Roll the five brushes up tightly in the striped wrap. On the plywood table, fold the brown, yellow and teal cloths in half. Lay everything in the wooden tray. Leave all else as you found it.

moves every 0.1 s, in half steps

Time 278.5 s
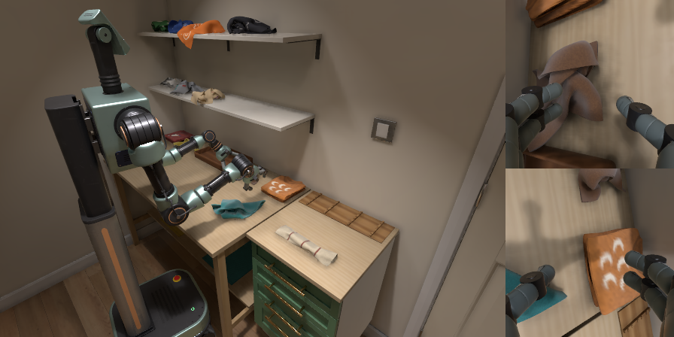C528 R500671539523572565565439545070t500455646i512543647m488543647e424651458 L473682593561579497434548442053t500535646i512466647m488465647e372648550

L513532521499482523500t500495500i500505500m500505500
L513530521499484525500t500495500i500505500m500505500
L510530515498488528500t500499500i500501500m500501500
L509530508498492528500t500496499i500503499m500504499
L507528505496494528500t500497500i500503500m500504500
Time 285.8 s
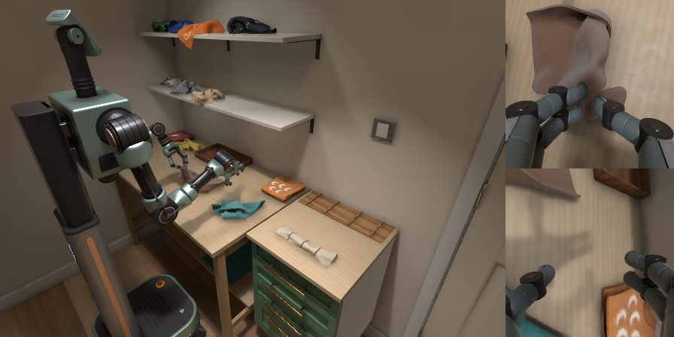C528 R474670550511572568555438556070t500456646i512543647m488543647e415651457 L400672581545589493439524424001t500508643i512490645m488490645e322652536

hold
hold
hold
hold
hold
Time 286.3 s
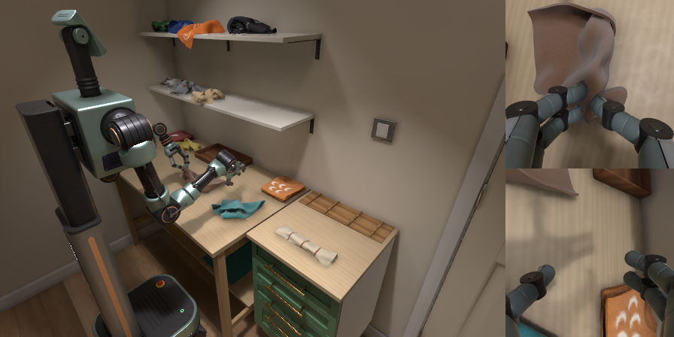C528 R475671551511572568556439556070t500456646i512543647m488543647e415651457 L401673582544589492439524424001t500508643i512490645m488490645e323652536

hold
hold
hold
hold
hold
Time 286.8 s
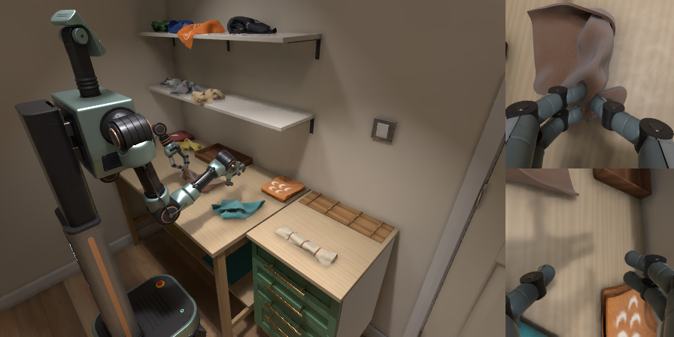C528 R475671551511572568556439556070t500456646i512543647m488543647e415651457 L401673582544589492439524424001t500508643i512490645m488490645e323652536

R497490497e500492500 L497490497e500492500
R499478499e501478501 L499478499e501478501
R500464500e501464501 L499464499e501464501
R499452499e503458503 L499452499e503458503
R499444499e503456503 L499444499e504456504
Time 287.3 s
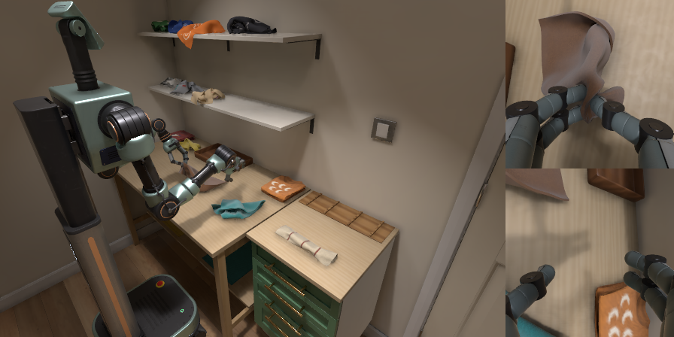C528 R475664551511572568556439556070t500456646i512543647m488543647e415644458 L401666582544589492439524424001t500508643i512490645m488490645e323645536

R499448499e503458503 L499448499e504458504
R499456499e501460501 L499456499e503460503
R499458499e501460501 L500458500e501460501
R499460499e500460500 L499458499e501460501
R499460499e500460500 L499460499e500460500
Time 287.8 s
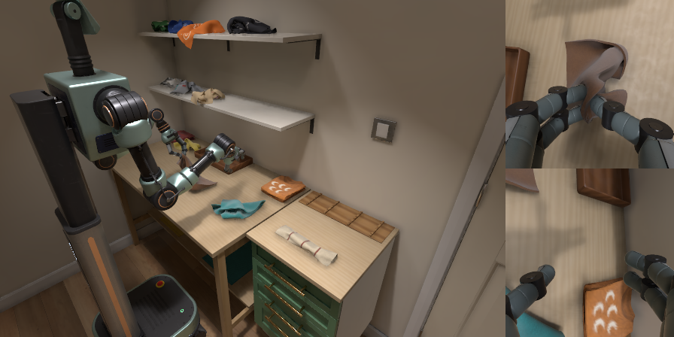C528 R475651551511572568556439556070t500456646i512543647m488543647e415633458 L401653582544589492439524424001t500508643i512490645m488490645e323634536

R499460499e500460500 L499460499e500460500
R499458499e500458500 L499458499e501458501
R499462499e500458500 L499460499e500458500
R499470499e497458497 L499470499e497458497
R497484497e499474499 L499484499e497474497
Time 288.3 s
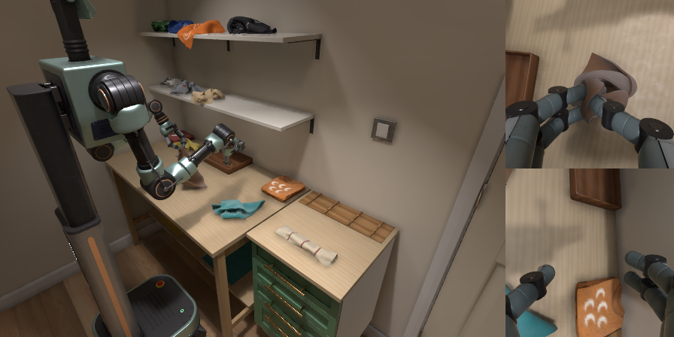C528 R475642551511572568556439556070t500456646i512543647m488543647e415622458 L401643582544589492439524424001t500508643i512490645m488490645e323623536

hold
hold
hold
hold
R499496499
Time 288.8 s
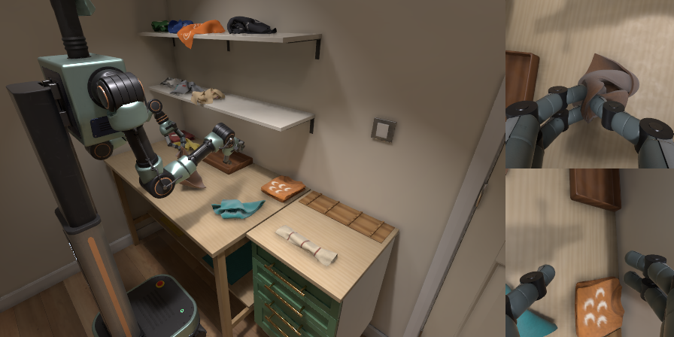C528 R475641551511572568556439556070t500456646i512543647m488543647e415621457 L401643582544589492439524424001t500508643i512490645m488490645e323622536

R499496499
hold
hold
hold
R496498498501498504500 L499494499501500499500
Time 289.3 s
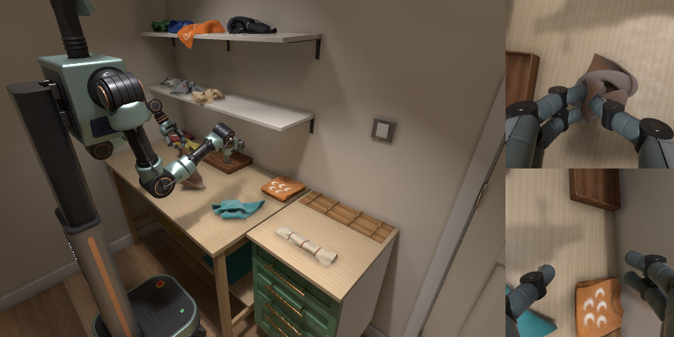C528 R475641551511572568556439556070t500456646i512543647m488543647e415621457 L401643582544589492439524424001t500508643i512490645m488490645e323622536

R490498498502494509500 L501488499503500497500
R482500495503490516500 L501478499504502496500
R475502493506486524500 L504468499509504495500
R473502494507484529500 L506464500510504494500
R473500494507484529500 L506466500509502495500
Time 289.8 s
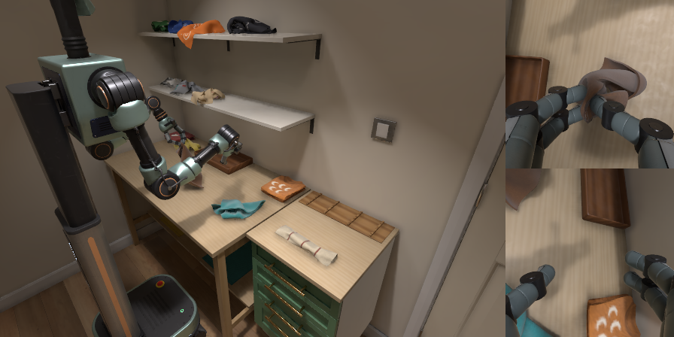C528 R471642551495571571559445559070t500456646i512543647m488543647e421621454 L402638582547588496439529427001t500508643i512490645m488490645e324622535

R472500496507484529500 L506466500509502495500
R469502495507486529500 L506464500509504492500
R469502495508486530500 L504464502509504492500
R472500496508488530500 L503466500510502494500
R472500496507488529500 L504468499510502494500
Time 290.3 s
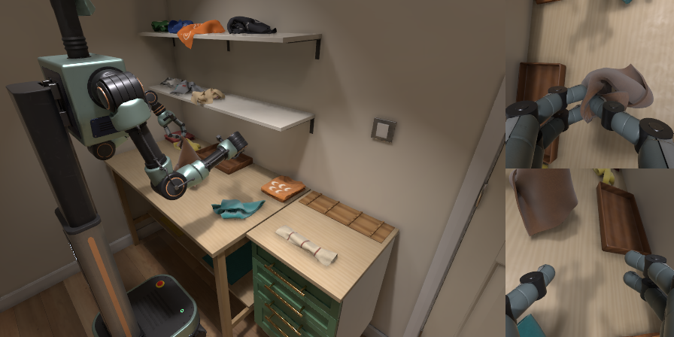C528 R462642550464559572565460565070t500456646i512543647m488543647e427619451 L404628583553585503439540432001t500508643i512490645m488490645e326622534

R471502494510488529500 L504466499510504494500
R471504494510490529500 L504466502509504495500
R471504494508490530500 L504466502509502495500
R470502497508492530500 L504466502510502494500
R473502497510494529500 L504468499510502494500
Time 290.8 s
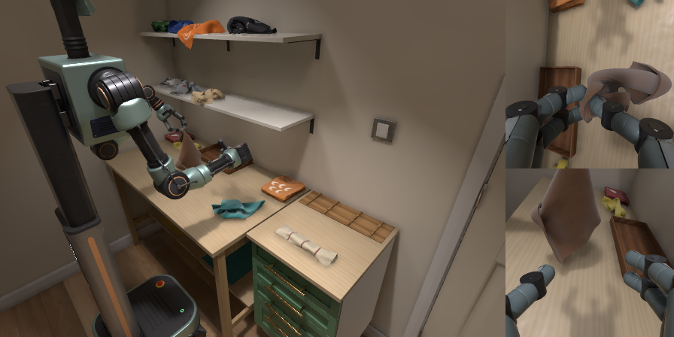C528 R454643549445542572568472568070t500456646i512543647m488543647e429619451 L406620584557582508439548437001t500508643i512489645m488490645e330622533

R478502496507494523500 L503474500507502496500
R486500496504496513500 L501484499503502497500
R492498500 L499492499
hold
R497498500500500500500
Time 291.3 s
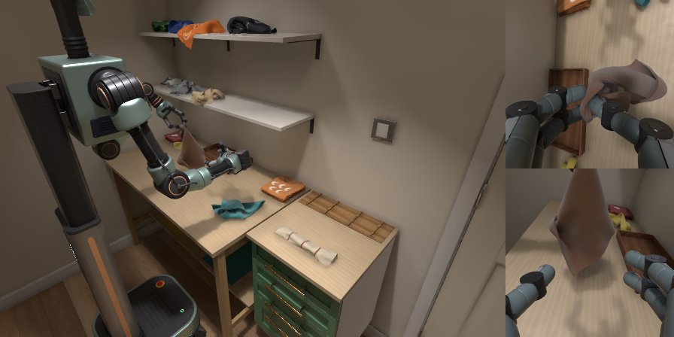C528 R450643548437531572569479569070t500456646i512543647m488543647e429619452 L407616584559580511440553440001t500508643i512489645m488490645e332621533

R499498499
hold
hold
hold
L499498499501500499500
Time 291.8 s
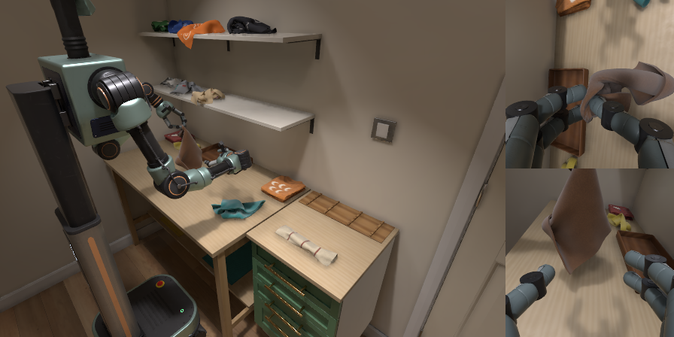C528 R450643548437530572569479569070t500456646i512543647m488543647e429619452 L407616584559580511440553440001t500508643i512489645m488490645e332621533

hold
hold
hold
hold
hold
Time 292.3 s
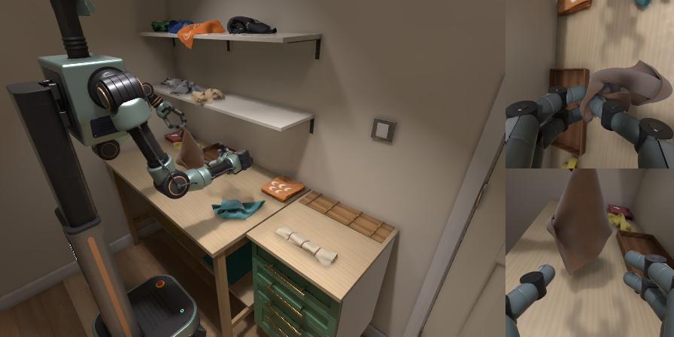C528 R450643548437530572569479569070t500456646i512543647m488543647e429619452 L407616584560580511440553440001t500508643i512489645m488490645e332622533

hold
hold
hold
hold
hold
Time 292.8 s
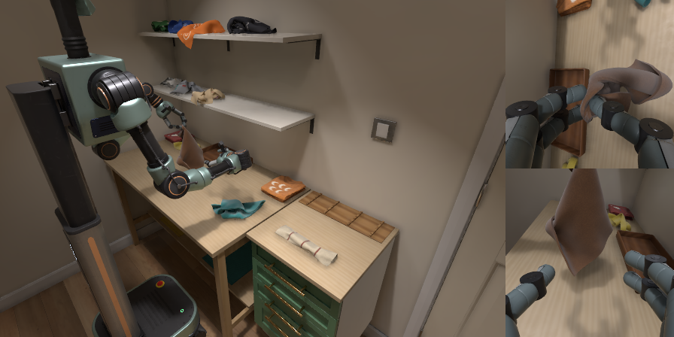C528 R450643548437530572569479569070t500456646i512543647m488543647e429619452 L407616584560579511440553440001t500508643i512489645m488490645e332622533

hold
hold
hold
hold
hold
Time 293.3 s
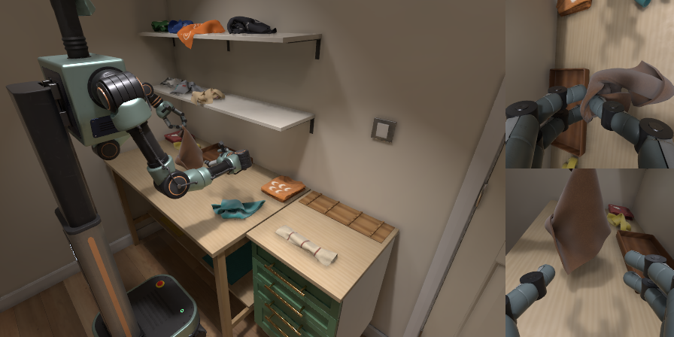C528 R450643548437530572569479569070t500456646i512543647m488543647e429619452 L407616584560579511440553440001t500508643i512489645m488490645e332622533

hold
hold
hold
hold
L497498500497496500500
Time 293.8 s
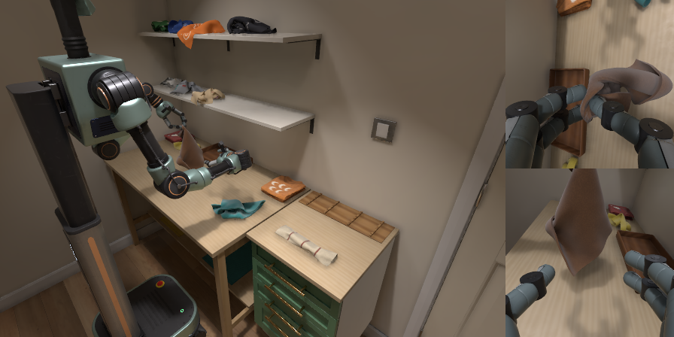C528 R450643548437530572569479569070t500456646i512543647m488543647e429619452 L407616584560579511440553440001t500508643i512489645m488490645e332622533

L497498500494490500500
L499498501489482499500
L497498503485476498500
L497498503482472498500
L496498504480470496500
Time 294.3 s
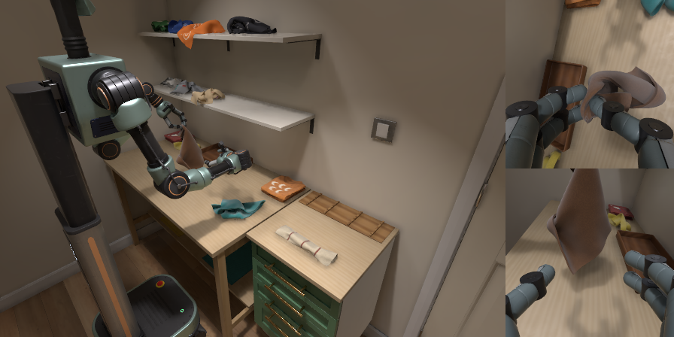C528 R450643548437530572569479569070t500456646i512543647m488543647e429619452 L407616585558580513453546425001t500508643i512490645m488490646e333621533

L497498503480470496500
L497500503482472498500
L497498503482472498500
L496498504483470496500
L496498504483470496500
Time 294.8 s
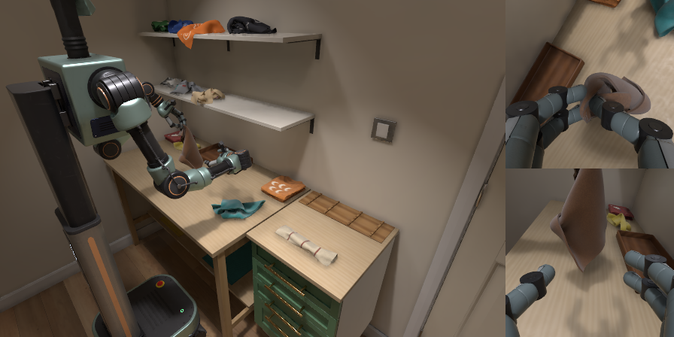C528 R450643548437530572569479569070t500456646i512543647m488543647e429619452 L406616586557581514475533409001t500508643i512490645m488490645e334621533

L497498503482470495500
L497498503482470495500
L497498503482470498500
L497498503482472498500
L497498503483472496500
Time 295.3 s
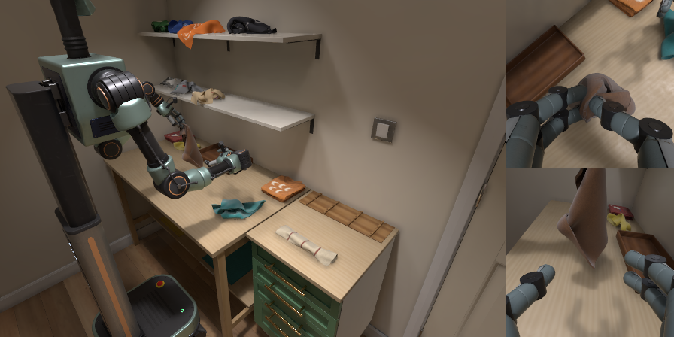C528 R450643548437530572569479569070t500456646i512543647m488543647e429619452 L406616587556582516506516401000t500507643i512490645m488490646e335621533

L496498504483470496500
L497498503482470495500
L497498503482470495500
L497498503483470496500
L497498503485470495500
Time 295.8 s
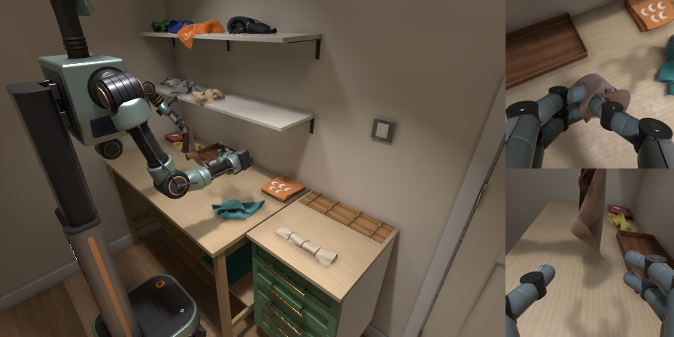C528 R450643548437530572569479569070t500456646i512543647m488543647e429619452 L405616588554582518533499406000t500507643i512490645m488490646e336621533

L497498503485472495500
L496498501489480497500
L496498501493488498500
L497498500496494498500
hold
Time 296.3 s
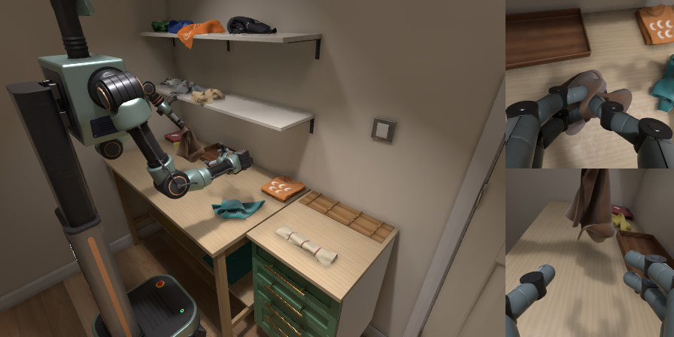C528 R450643548437530572569479569070t500456646i512543647m488543647e429619452 L405616589553582519548489413000t500507643i512490645m488490646e336621533

hold
hold
hold
hold
hold
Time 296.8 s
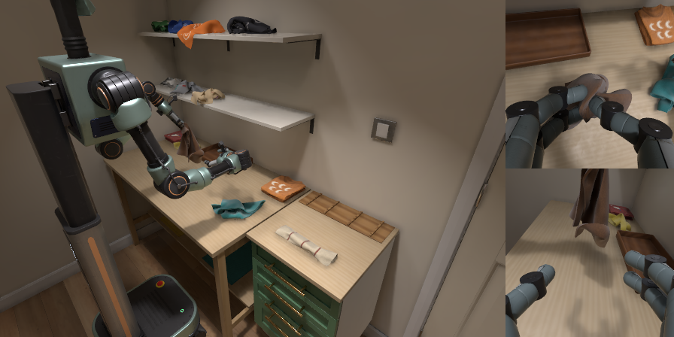C528 R450643548437530572569479569070t500456646i512543647m488543647e429619452 L405616589554582519548489413000t500507643i512490645m488490646e336621533

hold
hold
hold
hold
hold
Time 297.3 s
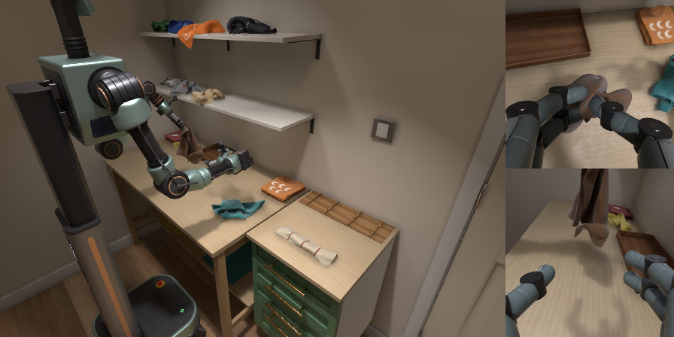C528 R450643548437530572569479569070t500456646i512543647m488543647e429619452 L405616589554582519548489413000t500507643i512490645m488490646e336621533

hold
hold
hold
hold
hold
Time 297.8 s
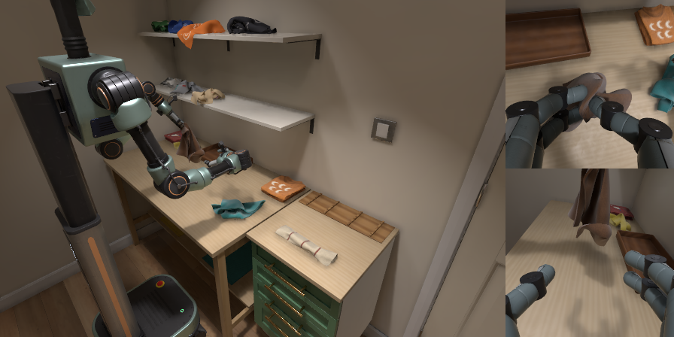C528 R450643548437530572569479569070t500456646i512543647m488543647e429619452 L405616589554582519548489413000t500507643i512490645m488490646e336621533

hold
hold
hold
hold
hold
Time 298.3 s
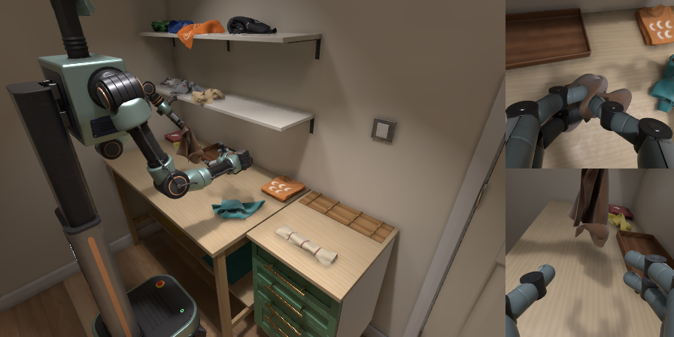C528 R450643548437530572569479569070t500456646i512543647m488543647e429619452 L405616589554582519548489413000t500507643i512490645m488490646e336621533

hold
hold
hold
hold
hold
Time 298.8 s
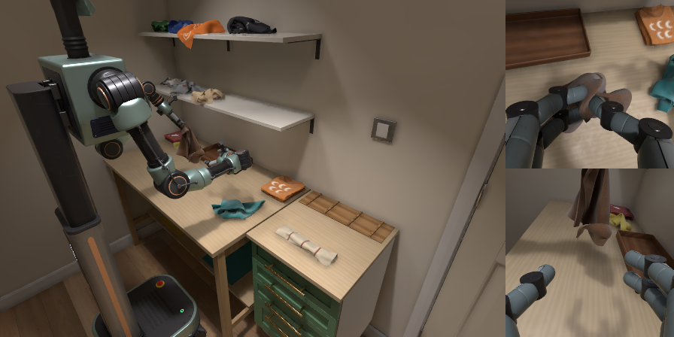C528 R450643548437530572569479569070t500456646i512543647m488543647e429619452 L405616589554582519548489413000t500507643i512490645m488490646e336621533

hold
hold
hold
hold
hold
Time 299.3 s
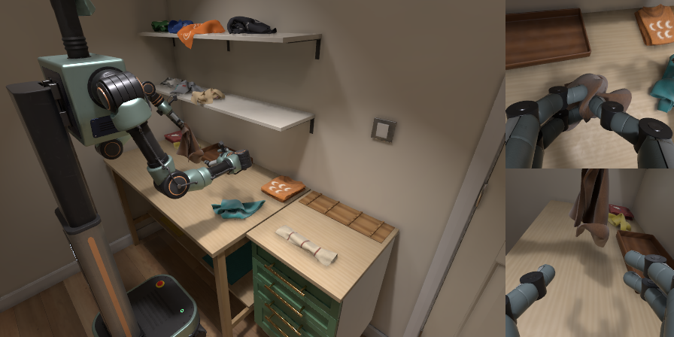C528 R450643548437530572569479569070t500456646i512543647m488543647e429619452 L405616589554582519548489413000t500507643i512490645m488490646e336621533

hold
hold
hold
hold
hold
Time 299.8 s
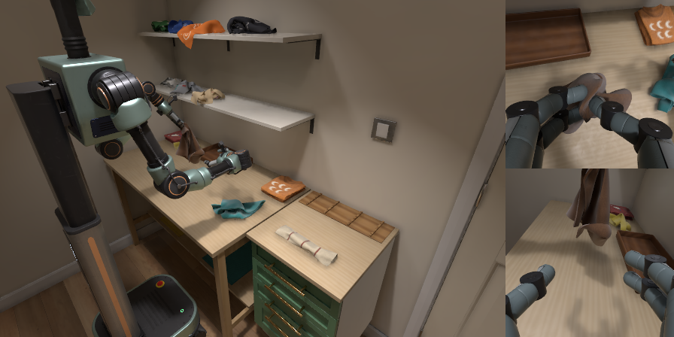C528 R450643548437530572569479569070t500456646i512543647m488543647e429619452 L405616589554582519548489413000t500507643i512490645m488490646e336621533

hold
hold
hold
hold
hold
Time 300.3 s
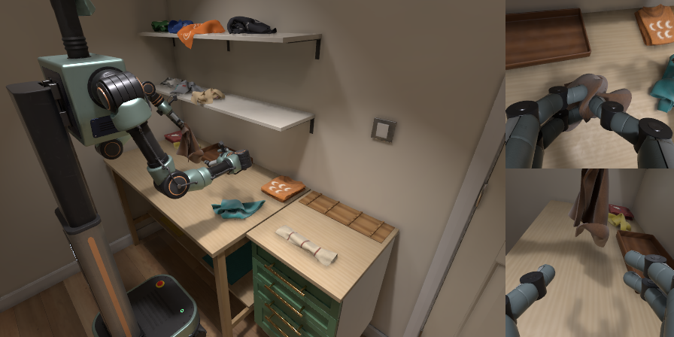C528 R450643548437530572569479569070t500456646i512543647m488543647e429619452 L405616589554582519548489413000t500507643i512490645m488490646e336621533

hold
hold
hold
hold
hold
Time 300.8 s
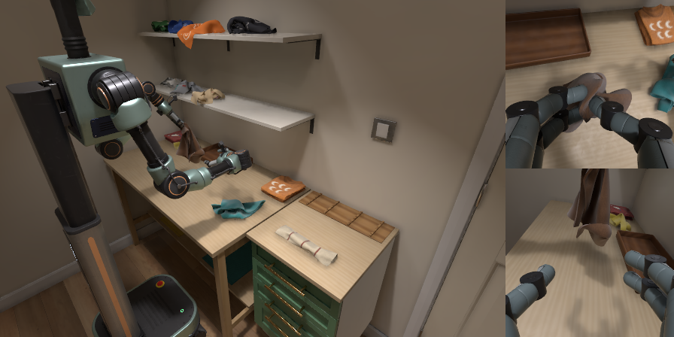C528 R450643548437530572569479569070t500456646i512543647m488543647e429619452 L405616589554582519548489413000t500507643i512490645m488490646e336621533

hold
R491502502t500502500i500498500m500498500
R484506509t500505500i500496500m500496500
R472514520500500503500t500501500i500499500m500499500
R461520529498500504500t500504500i500496500m500496500
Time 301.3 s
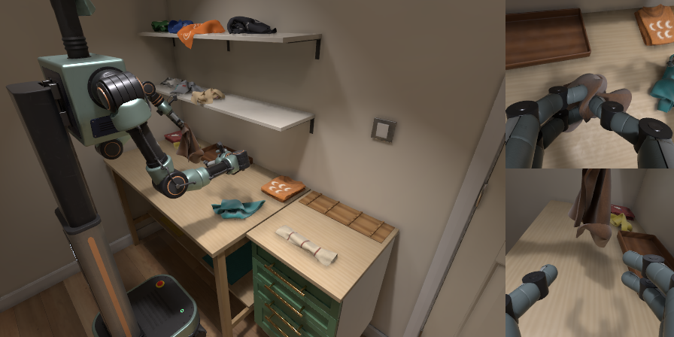C528 R447645551437530572569480569065t500458646i512541647m488540647e427619454 L405616589554582519548489413000t500507643i512490645m488490646e336621533

R456522531498500504500
R454522533498500504500i500498500m500498500
R454524533498500504500t500506499i500496500m500496500
R456522531498500504500t500505500i500495500m500495500
R457522530498498504500t500505500i500495500m500495500
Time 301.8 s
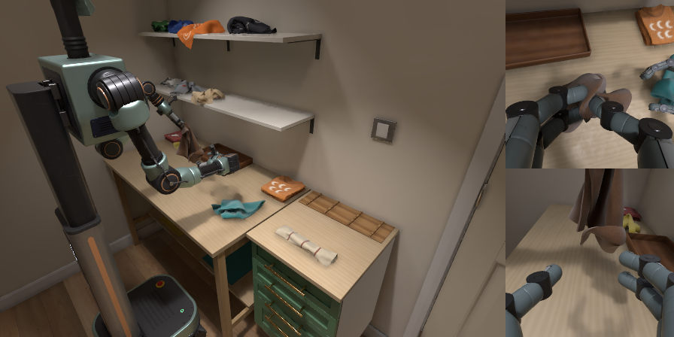C528 R435652560436528571570484570055t500464645i512536647m488536647e419620462 L405616589554582519548489413000t500507643i512490645m488490646e336621533

R460522530t500504500i500495500m500495500
R469514522499500501500i500498500m500498500
R479508513t500506499i500496499m500496499
R490504504t500502500i500499500m500499500
Rt500499500i500499500m500499500
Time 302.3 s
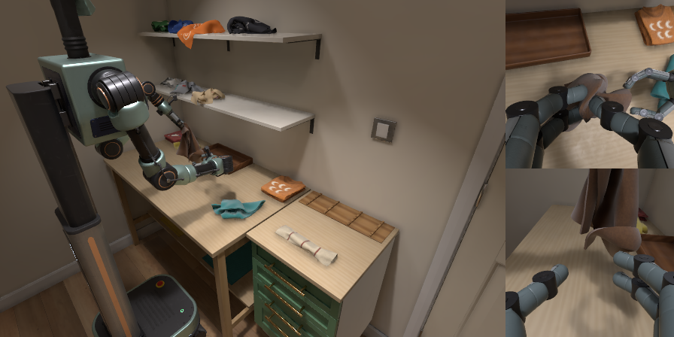C528 R428656565435528570570486570045t500469645i512532646m488531646e415619467 L405616589554582519548489413000t500507643i512490645m488490646e336621533

hold
Rt500498500
hold
hold
hold
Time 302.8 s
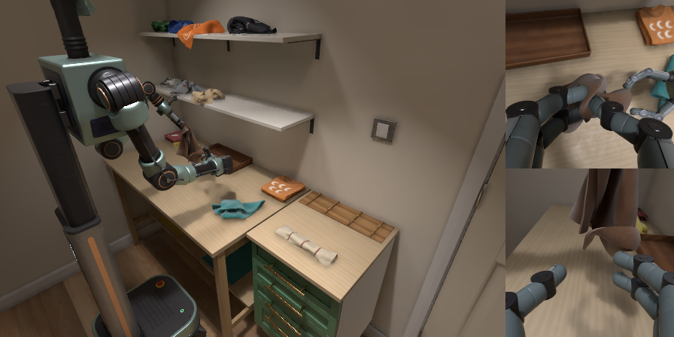C528 R428656565435528570570486570046t500468645i512531646m488531646e415619467 L405616589554582519548489413000t500507643i512490645m488490646e336621533

hold
hold
hold
hold
hold
